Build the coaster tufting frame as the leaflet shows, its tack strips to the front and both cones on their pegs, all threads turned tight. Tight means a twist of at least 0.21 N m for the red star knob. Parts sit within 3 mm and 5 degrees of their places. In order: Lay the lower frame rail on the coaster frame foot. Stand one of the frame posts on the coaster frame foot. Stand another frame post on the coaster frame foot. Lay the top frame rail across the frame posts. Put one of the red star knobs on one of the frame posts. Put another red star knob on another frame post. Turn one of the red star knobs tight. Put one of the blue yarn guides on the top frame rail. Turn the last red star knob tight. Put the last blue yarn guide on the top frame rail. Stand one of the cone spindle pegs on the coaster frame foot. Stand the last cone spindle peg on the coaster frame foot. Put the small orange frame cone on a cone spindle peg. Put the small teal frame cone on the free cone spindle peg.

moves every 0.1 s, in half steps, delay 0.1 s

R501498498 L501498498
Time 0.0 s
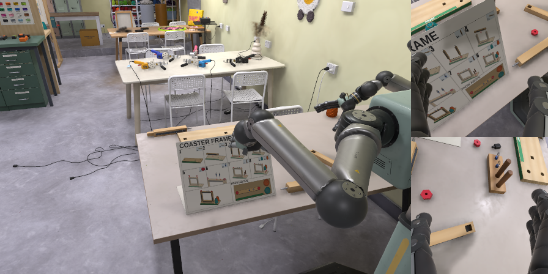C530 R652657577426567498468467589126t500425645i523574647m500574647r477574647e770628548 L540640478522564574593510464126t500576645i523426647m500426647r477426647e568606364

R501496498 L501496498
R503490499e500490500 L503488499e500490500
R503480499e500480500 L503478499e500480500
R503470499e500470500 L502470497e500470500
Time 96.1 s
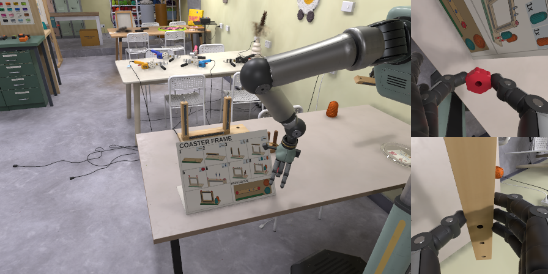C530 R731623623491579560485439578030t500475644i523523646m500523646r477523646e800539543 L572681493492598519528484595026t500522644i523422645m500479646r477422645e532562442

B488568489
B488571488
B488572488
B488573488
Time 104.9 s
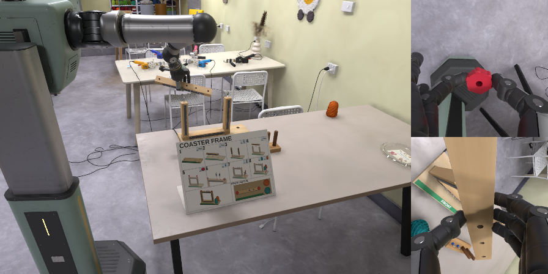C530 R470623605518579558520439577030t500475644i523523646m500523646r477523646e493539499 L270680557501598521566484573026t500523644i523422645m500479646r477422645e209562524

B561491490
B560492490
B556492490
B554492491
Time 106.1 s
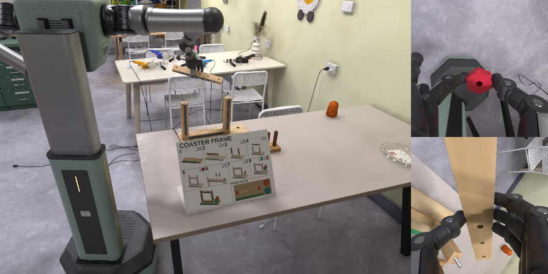C530 R486623656522579557526439575030t500475644i523523646m500523646r477523646e502539549 L283681622502598521571484568026t500523644i523422645m500480646r477422645e220562596

hold
hold
hold
hold
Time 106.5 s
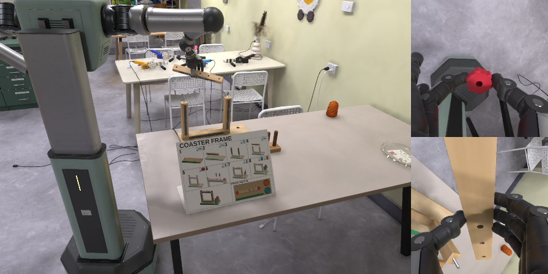C530 R486622656522579557526439575030t500475644i523523646m500523646r477523646e502539551 L283680622502598521571484568026t500523644i523422645m500480646r477422645e220562598

hold
L500500500 E498500
E483500
E454501
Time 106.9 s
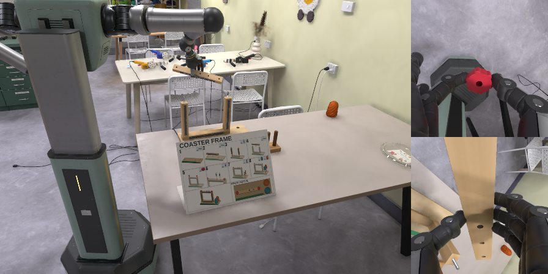C530 R486623657522579557526439575030t500475644i523523646m500523646r477523646e502539552 L284681623502598521571484568026t500523644i523422645m500480646r477422645e220562599

E419502
E390503
E373504
E370504
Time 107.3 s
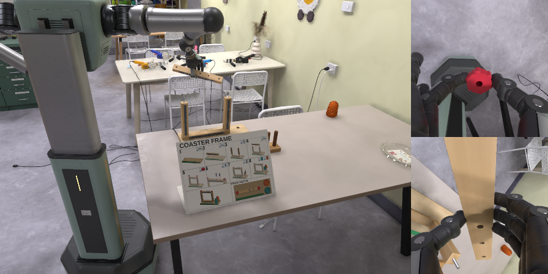C530 R486623656522579557526439575030t500475644i523523646m500523646r477523646e502539551 L283681622502598521571484568026t500523644i523422645m500480646r477422645e220562599

E383503
E411502
E447501
hold
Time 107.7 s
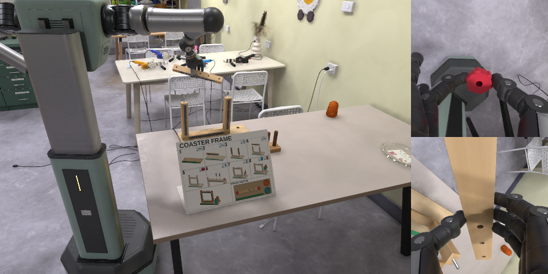C530 R486623657522579557526439575030t500475644i523523646m500523646r477523646e502539552 L283681623502598521571484568026t500523644i523422645m500480646r477422645e220562599

hold
hold
hold
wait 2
R516506499484486488500
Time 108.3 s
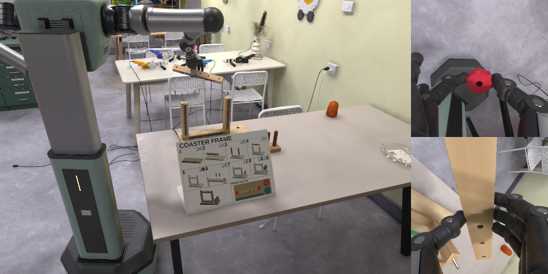C530 R486623657522579557526439575030t500475644i523523646m500523646r477523646e502539552 L283681623502598521571484568026t500523644i523422645m500480646r477422645e220562599

R534514502464472476500
R537514505456466472500
R531512504454466476500
R530510503453466481500
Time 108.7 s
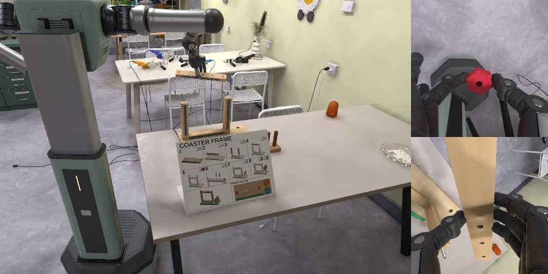C530 R491625657525586544505454589030t500475644i523523646m500523646r477523646e502541561 L283681622502598521571484568026t500523644i523422645m500480646r477422645e220562599

R528510501453466483500
R530512500454466491500
R530512503459470497500
R518506502475484499500
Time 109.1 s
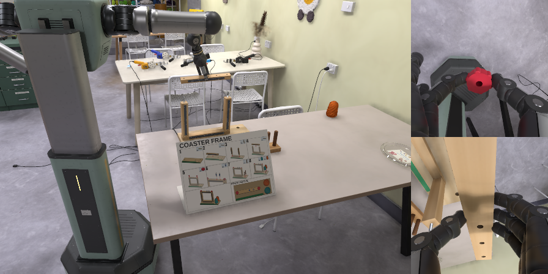C530 R498629657527594519476488596030t500475644i523523646m500523646r477523646e501545577 L283681623502598521571484568026t500523644i523422645m500480646r477422645e220562599

hold
R499496496
hold
hold
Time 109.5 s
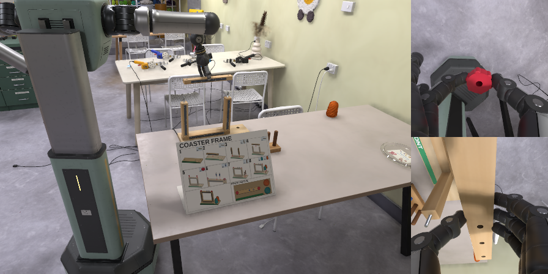C530 R501630658526596510469499595030t500475644i523523646m500523647r477523646e500546583 L284681623502598521571484568026t500523644i523422645m500480646r477422645e220562598

hold
R496502460
R493504420
R492504399499500499500
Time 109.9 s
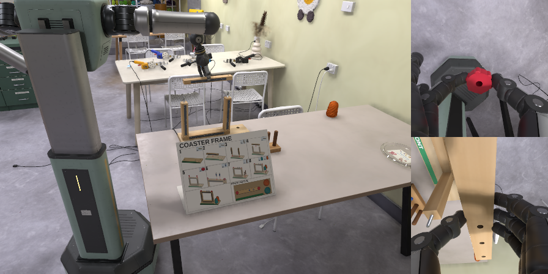C530 R500630655527596510469499595030t500475644i523523646m500523647r477523646e500546580 L283681623502598521571484568026t500523644i523422645m500480646r477422645e220562598

R491504398
R491510406499500501500
R491514419
R493518439
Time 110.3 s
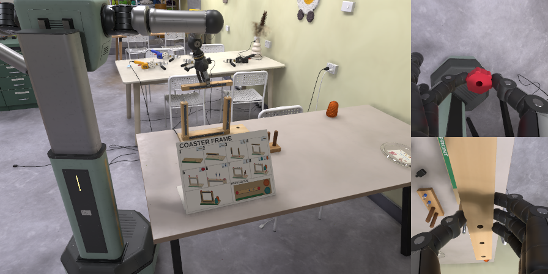C530 R499632634527596509469500595030t500475644i523523646m500523647r477523646e502542563 L283680622502598521571484568026t500523644i523422645m500480646r477422645e220562598

R495518459
R498512477
hold
hold
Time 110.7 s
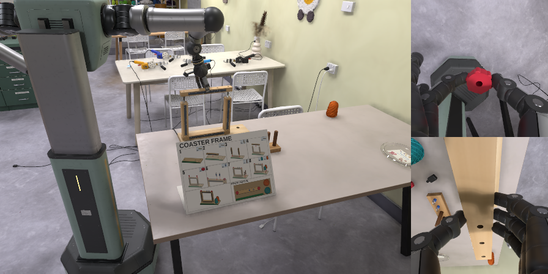C530 R498636624527596509469500595030t500475644i523523646m500523647r477523646e502539555 L283681623502598521571484568026t500523644i523422645m500480646r477422645e220562599

R497496497
hold
R499498499
R499502499
R499506499
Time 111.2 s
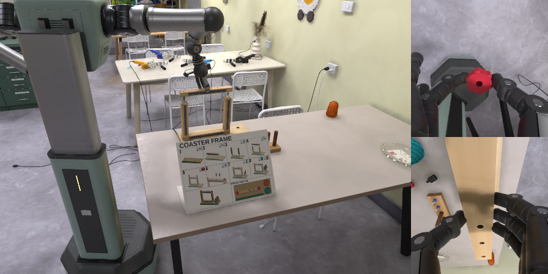C530 R498636624527596509470500595030t500475644i523523646m500523647r477523646e502539555 L283681623502598521571484568026t500523644i523422645m500480646r477422645e220562599

R499508499
R499510499
R497512497
R497508497
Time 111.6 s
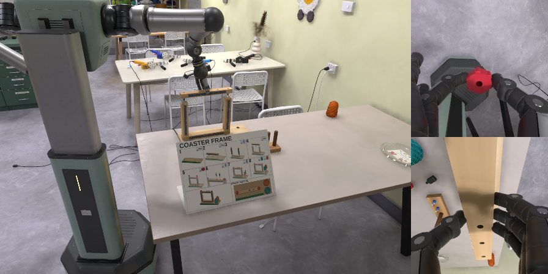C530 R498639624527596509470500595030t500475644i523523646m500523647r477523646e502540556 L283681623502598521571484568026t500523644i523422645m500480646r477422645e220562599

hold
hold
hold
R499508499
R499518499
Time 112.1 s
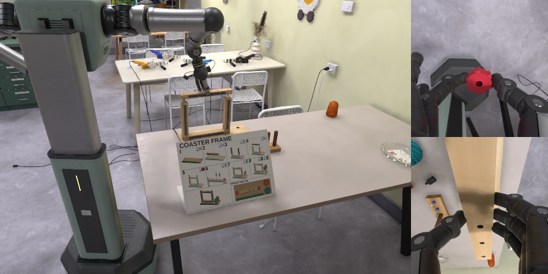C530 R498640624527596509469500595030t500475644i523523646m500523647r477523646e502540556 L283681623502598521571484568026t500523644i523422645m500480646r477422645e220562599

R499522499
R500520497
R499516499
R497512497
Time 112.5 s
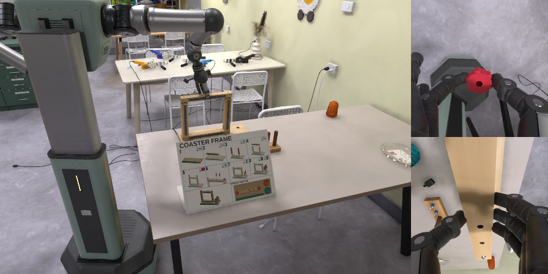C530 R498645624527596508470500595030t500475644i523523646m500523647r477523646e502541558 L284681623502598521571484568026t500523644i523422645m500480646r477422645e220562599

hold
R497500497
Rt500519494i500491498m500487496r500488496
hold
R499502499t500514496i500493499m500490497r500491498
Rt500505498i500498499m500497499r500497499
Rt500500499i500501500m500501500r500501500
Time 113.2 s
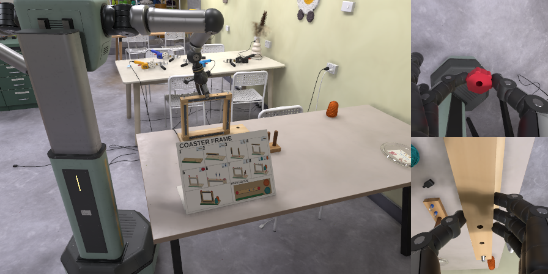C530 R498646624527596509469500595031t500475645i523524646m500523646r477523646e502541558 L283681623502598521571484568026t500523644i523422645m500480646r477422645e220562599

Rt500499500
Ri500501500m500501500r500501500
Ri500501500m500501500r500501500
R499496496t500498500i500503500m500503500r500503500
R496484496t500493500i500507500m500507500r500507500
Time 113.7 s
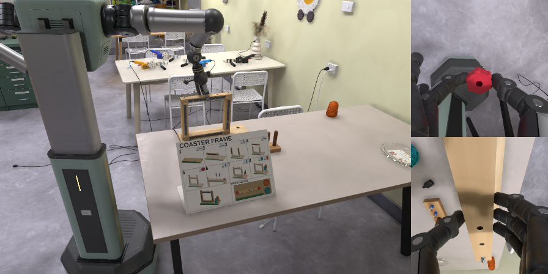C530 R498646624527596509469500595035t500473645i523525646m500525647r477525646e502541558 L283681623502598521571484568026t500523644i523422645m500480646r477422645e220562599

R492470497t500489500i500510500m500510500r500510500
R488452495t500491500
R485442492499500499500e501498486
R489460494
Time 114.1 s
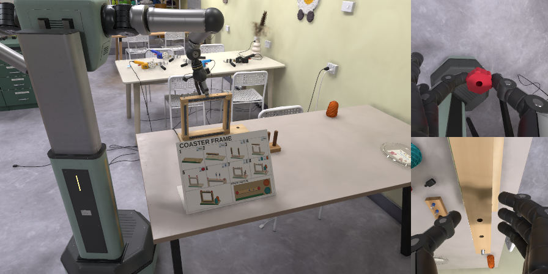C530 R497640624527596509469500595051t500465645i523534646m500534647r477533647e502540556 L284681623502598521571484568026t500523644i523422645m500480646r477422645e220562599

hold
Rr500501500
hold
hold
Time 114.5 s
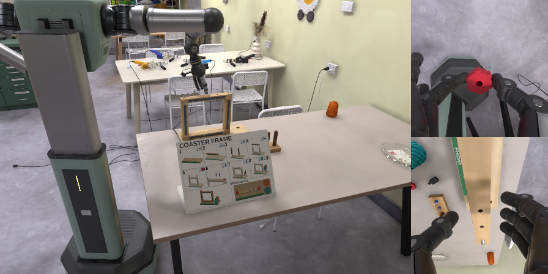C530 R495636623527596508469500595055t500462645i523536646m500535647r477535646e502540555 L283681623502598521571484568026t500523644i523422645m500480646r477422645e220562599

hold
E508500
E531499
E564498
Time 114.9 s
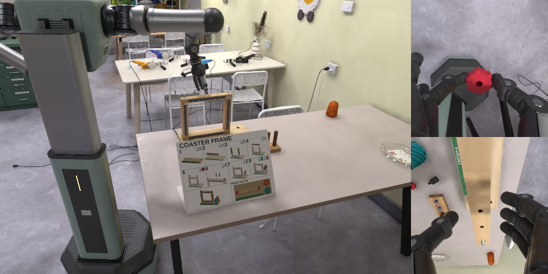C530 R495636623527596508469501595055t500462645i523536646m500535647r477536646e502540556 L283681623502598521571484568026t500523644i523422645m500480646r477422645e220562599

E596497
E617497
E620496
E605497
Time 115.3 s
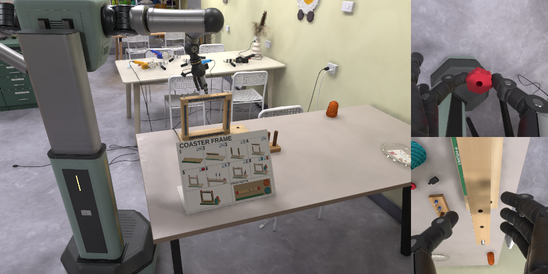C530 R495636623527596508469501595055t500462645i523536646m500535647r477536646e502540556 L283681623502598521571484568026t500523644i523422645m500480646r477422645e220562599

E574498
hold
hold
hold
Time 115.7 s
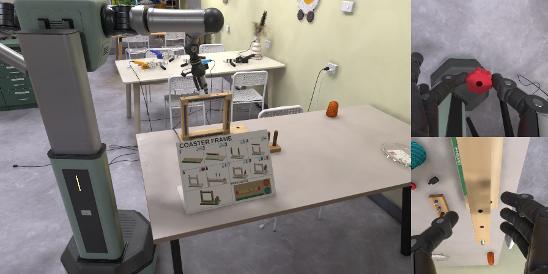C530 R495636623527596508469501595055t500462645i523536646m500535647r477536646e502540556 L283681623502598521571484568026t500523644i523422645m500480646r477422645e220562599

hold
hold
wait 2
R498468498
R498444498
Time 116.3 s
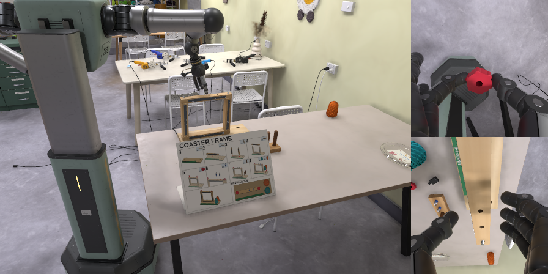C530 R495636623527596508469501595055t500462645i523536646m500535647r477536646e502540556 L283681623502598521571484568026t500523644i523422645m500480646r477422645e220562599

R500458498
R500486496
hold
hold
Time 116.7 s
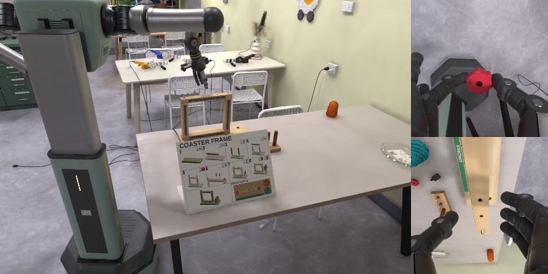C530 R495628623527596508469500595055t500462645i523536646m500535647r477536646e502539554 L283681622502598521571484568026t500523644i523422645m500480646r477422645e220562599

hold
R498498498
Rt500498501i500504501m500502501r500504501
Rt500489503i500518502m500512502r500518502
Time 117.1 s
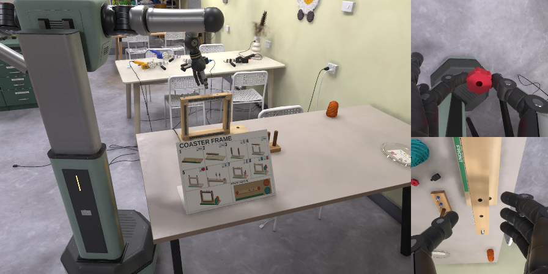C530 R495628623527596508469501595055t500462645i523536646m500535647r477536646e502539554 L283681623502598521571484568026t500523644i523422645m500480646r477422645e220562599

Rt500478504i500538499m500525503r500538499
Rt500469501i500553488m500532500r500553488
Rt500472498i500543485m500527498r500547482
Ri500530484r500524488
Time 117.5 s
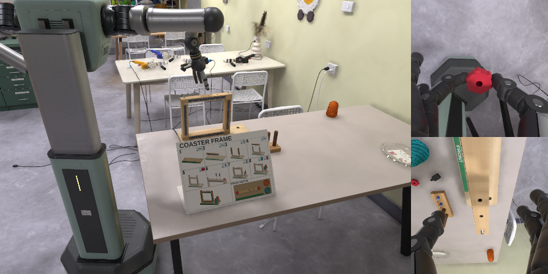C530 R495628623527596508469501595107t500438648i523580643m500564649r477581643e502539554 L283681623502598521571484568026t500523644i523422645m500480646r477422645e220562599

Rt500490497i500515490r500512491
Ri500508494m500502499r500507494
hold
B496498503
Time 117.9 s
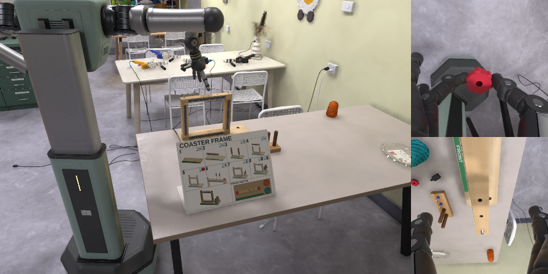C530 R495628623527596508469501595126t500426645i523602630m500574647r477600631e502539554 L283681623502598521571484568026t500523644i523422645m500480646r477422645e220562599

B485492511
B472484521
B462478528
B458476531
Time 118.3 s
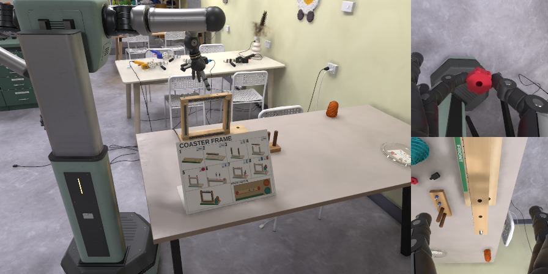C530 R495628622527596509465501594126t500424645i523602630m500574647r477602629e505539552 L284681612502598520568484571026t500523644i523422645m500480646r477422645e222562588

B462478527
B473484520
B488493509
hold
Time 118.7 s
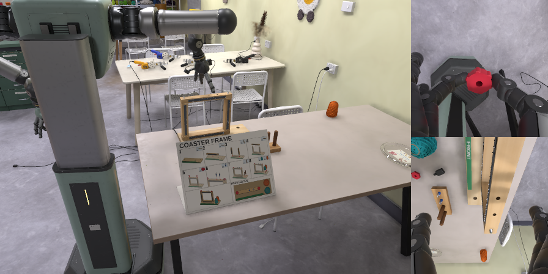C530 R500628614526596512459500591126t500424645i523602630m500574647r477602629e513539548 L289680589499598522563483576026t500523644i523422645m500479646r477422645e228562561

hold
hold
hold
hold
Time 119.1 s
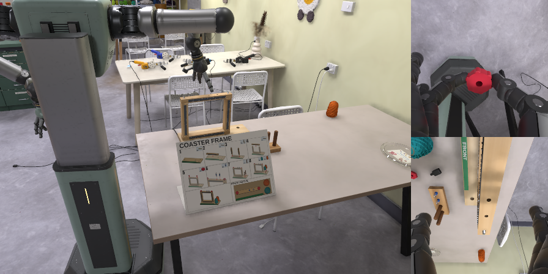C530 R497628618526596511458501591126t500424645i523602630m500574647r477602629e513539549 L287681593500598521563484576026t500523644i523422645m500480646r477422645e228562561

hold
hold
hold
hold
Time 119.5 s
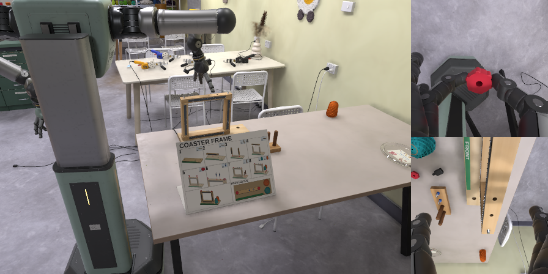C530 R499628616526596511459500591126t500424645i523602630m500574647r477602629e513539548 L288680591500598521563484576026t500523644i523422645m500480646r477422645e228562560

R523506467502512502500t500501500m500499500
R551514432505526507500t500505500m500495500e496466423
R570518412509540509500t500508500m500492500
R577518409511548510500t500510500m500490500
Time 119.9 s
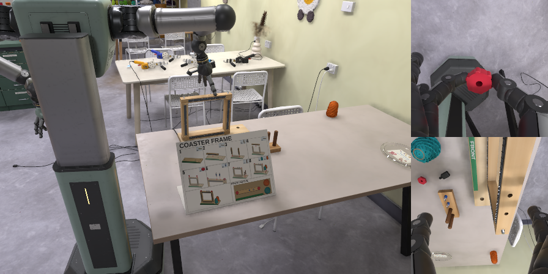C530 R505631608524596510471498596125t500428645i523602630m500570647r477602629e513536540 L288681592500598521563484576026t500523644i523422645m500480646r477422645e228562560

R576522411511554511500t500510500m500490500
R574524413510560513500t500509500m500490500
R572528417510566513500t500507499m500490499e479490433
R572532415508568513500t500506499m500490499e483502449
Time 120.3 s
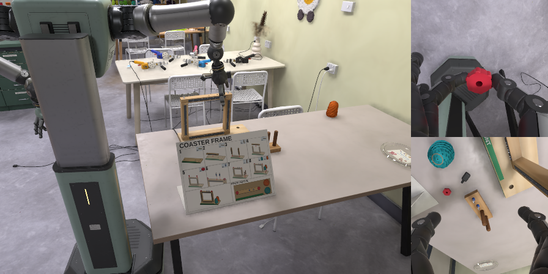C530 R522636589520598508514489598101t500439646i523602630m500558647r477602629e509529522 L288681591500598521563484576026t500523644i523422645m500480646r477422645e228562560

R570542414508572513500t500506500m500489500e487508462
R567552418508574513500t500507500m500489500e493516477
R562564428506574513500t500508500m500489500e501528494
R555578435504574513500t500509500m500489500e507540507
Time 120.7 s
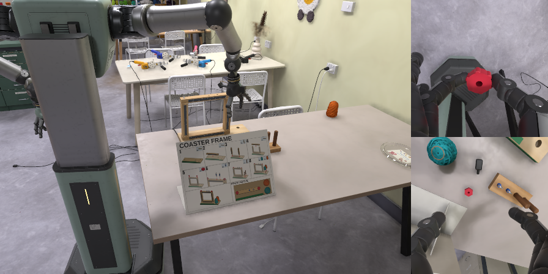C530 R537647571512599505565488575082t500445645i523602630m500545647r477602629e506530513 L288681591500598521563484576026t500523644i523422645m500480646r477422645e228562560

R541590453503570510500t500509500m500495500e513550522
R529604463501570508500t500509500m500495500e515560536 Le501498504
R517610476501566508500t500509500m500496500e516566548
R515604482501558506500t500508500e512568548
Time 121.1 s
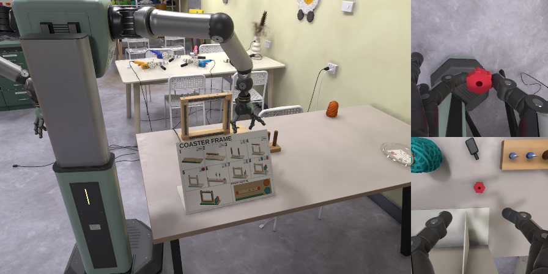C530 R546668561505600501595495530064t500455645i523602630m500537647r477602629e509541518 L288681591500598521563484576026t500523644i523422645m500480646r477422645e228562561

R514570488500540502500t500500499m500499500e496570514
R509538493500522498500t500506499i500499501m500488498r500499502e479586473
R499528492500514500500t500501500i500500499m500499500r500501500e465600457
R493528493500510502500t500505500e469588476
